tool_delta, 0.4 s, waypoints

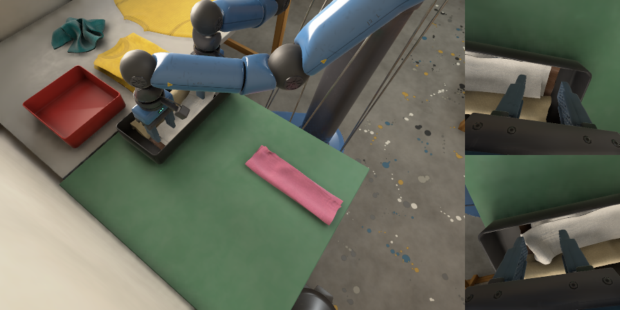R -71 627 561, -7 99 -8, -60 -10 -79, 50. L -187 626 410, 0 100 -1, -60 -1 -80, 50. Base. Camera 1503, 1 88 47, 100 -1 0

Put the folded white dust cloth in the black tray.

R570508486494501450500 L651487486497492449500 B500500500
